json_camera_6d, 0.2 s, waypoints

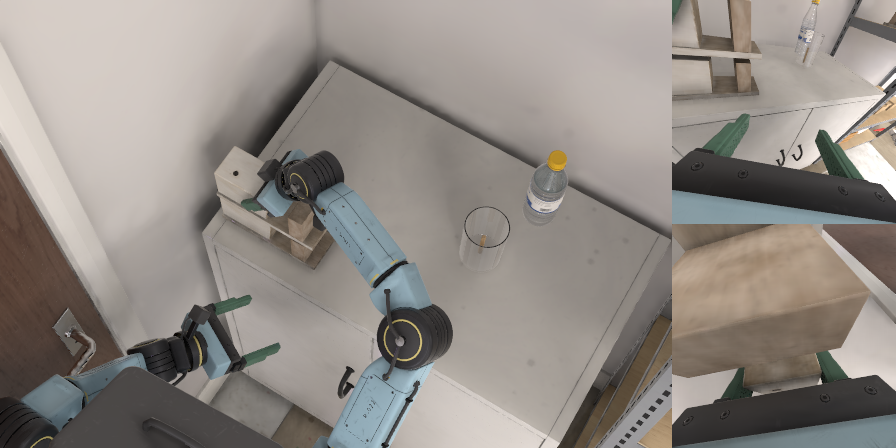R -133 -63 1979, -49 6 87, -54 77 -35, 66. L -135 175 1940, 79 -25 56, 51 78 -37, 92. Camera 1904, -1 -42 -91
{"right": {"position": [-0.133, -0.063, 1.979], "rotation": [0.690, 0.637, 0.344, -0.535, 0.769, -0.350], "gripper": 0.066}, "left": {"position": [-0.135, 0.175, 1.940], "rotation": [0.340, -0.578, -0.741, 0.508, 0.776, -0.372], "gripper": 0.092}}

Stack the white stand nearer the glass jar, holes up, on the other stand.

{"right": {"position": [-0.134, -0.061, 1.983], "rotation": [0.694, 0.632, 0.345, -0.527, 0.772, -0.355], "gripper": 0.053}, "left": {"position": [-0.135, 0.175, 1.940], "rotation": [0.342, -0.575, -0.743, 0.506, 0.779, -0.370], "gripper": 0.092}}
